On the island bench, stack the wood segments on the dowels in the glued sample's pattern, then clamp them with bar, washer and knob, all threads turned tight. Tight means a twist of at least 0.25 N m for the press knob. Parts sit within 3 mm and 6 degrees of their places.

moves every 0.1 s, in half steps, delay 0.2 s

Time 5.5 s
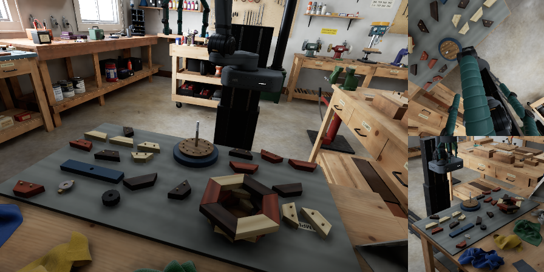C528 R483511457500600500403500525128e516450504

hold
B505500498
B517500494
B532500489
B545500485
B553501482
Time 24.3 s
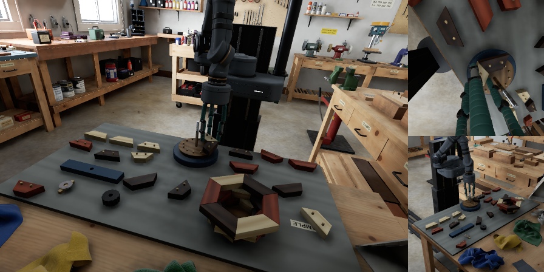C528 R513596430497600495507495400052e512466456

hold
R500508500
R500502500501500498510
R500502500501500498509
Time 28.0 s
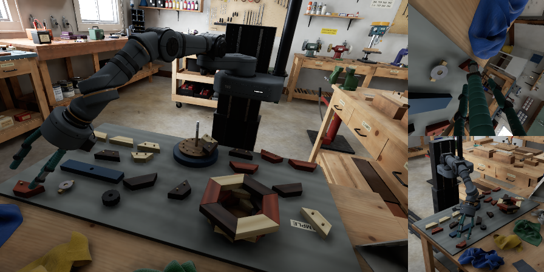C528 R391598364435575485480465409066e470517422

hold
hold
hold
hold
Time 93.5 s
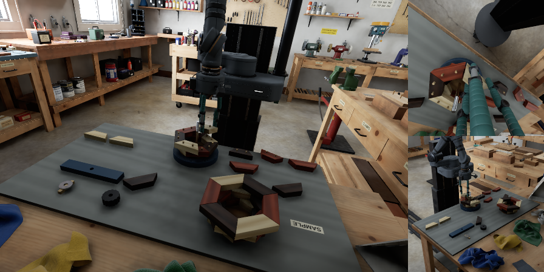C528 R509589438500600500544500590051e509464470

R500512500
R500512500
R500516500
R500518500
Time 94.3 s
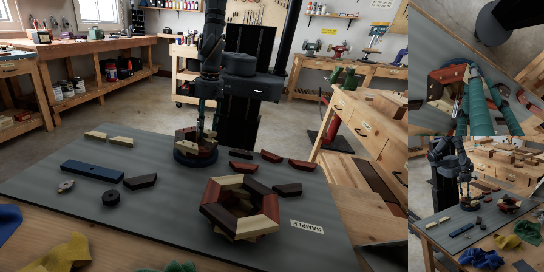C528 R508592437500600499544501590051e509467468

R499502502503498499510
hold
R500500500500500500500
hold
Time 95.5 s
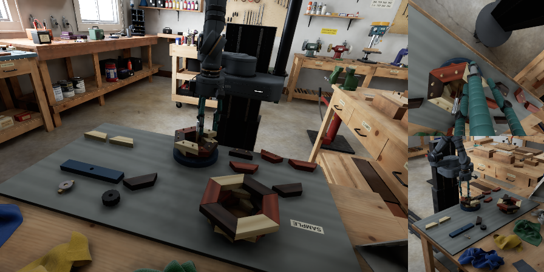C528 R509589438500600499542501591062e509465470

R571496504502444501500
R585508499501434498500
R591524490501428498500
R588536477501428498500e552520436
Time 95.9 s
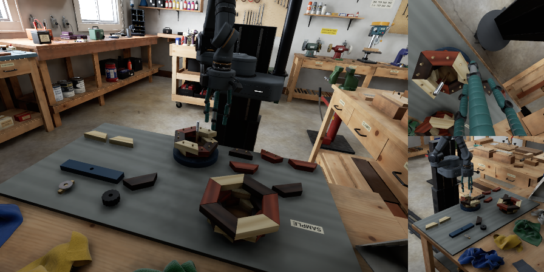C528 R520584438499600499513501599068e514461472

R576546458501430498500
R561554444501434498500
R541550445501446498500
R520538456498462499500
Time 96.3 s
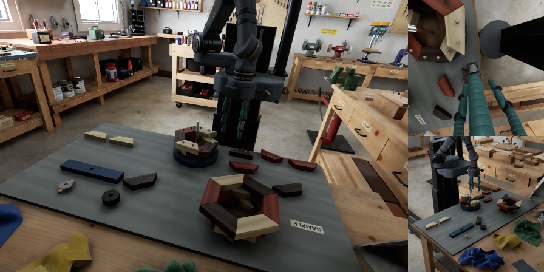C528 R538591434499600500460500592068e526465460

R506524471497478498500
R502510485498490499500
R500504496500496500500
hold
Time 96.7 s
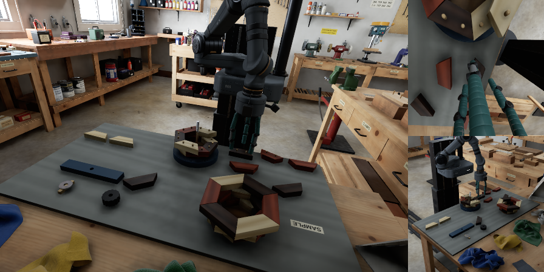C528 R544600424500600500433500575068e531473448

hold
hold
R498506499
R498512499498500499500
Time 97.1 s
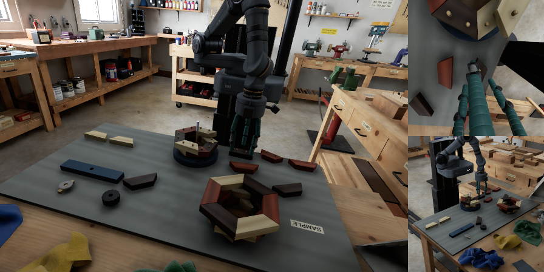C528 R545601423500600501432499573068e532474447

R500520500
R500526500500500500475
R501524498
R501516498
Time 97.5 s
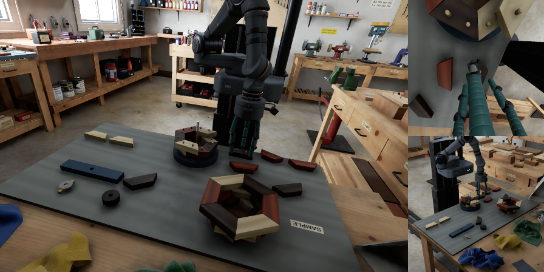C528 R544603423500600500432500573068e532476446

R500508500
hold
hold
R497496501500496500500
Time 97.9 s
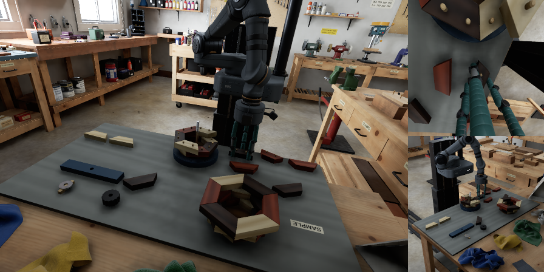C528 R544607423500600500432500573053e533478444

R494486501500488500500
R486462500500468500500
R477438500500446500500
R467424500500428500500
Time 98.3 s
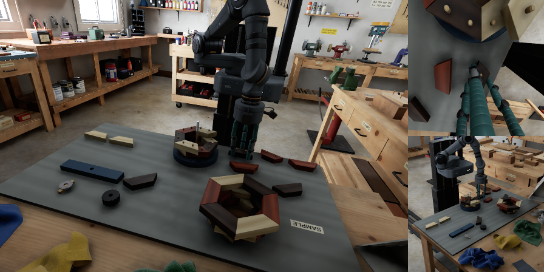C528 R544606423500600500429500570051e532477445

R462424500501416503500
R461442502501408503500
R461466502501408503500
R461484499502408501500
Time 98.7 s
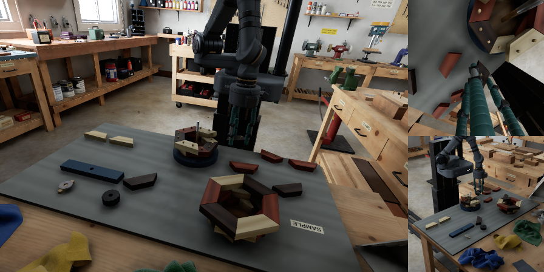C528 R537590423501600499404501526051e524465452

R459496498502408501500
R461500499501408503500e481502504
R462500500499410502500
R467500500499420502500
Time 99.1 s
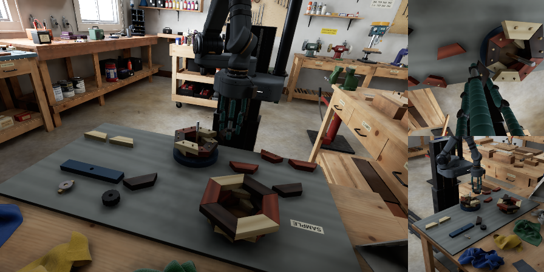C528 R529586423501600500409501458051e518461453

R473504498499436502500
R483510497502460501500
R493512500502478501500
R497506501
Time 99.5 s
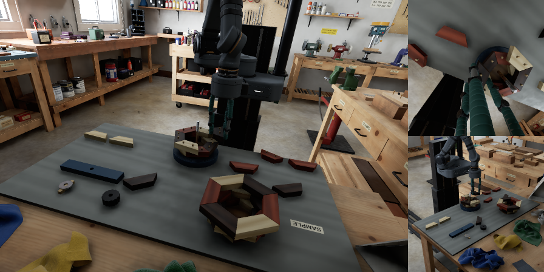C528 R521586423500600500448500415051e515461454

hold
R500500500
hold
hold
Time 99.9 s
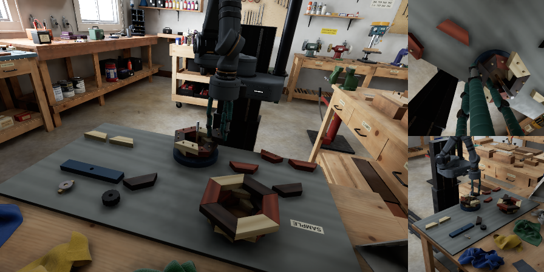C528 R520588423500600500457500410051e514462452

hold
R497502501
R493504500
R491506499
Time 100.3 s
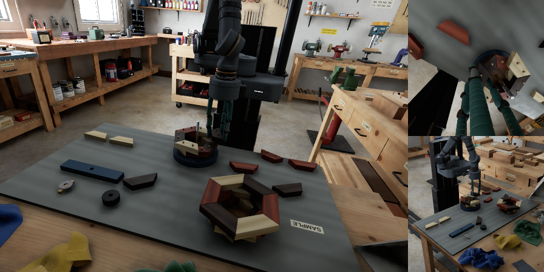C528 R520588423500600500457500410051e514462452

R493508500
R496508500
R498508499
R500512500
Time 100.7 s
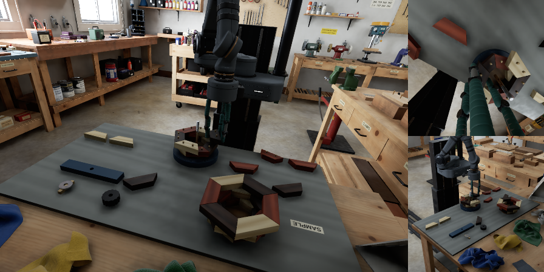C528 R519589423500600500456500410051e514463451

R500514500
R500516500
R500518500
R500516500
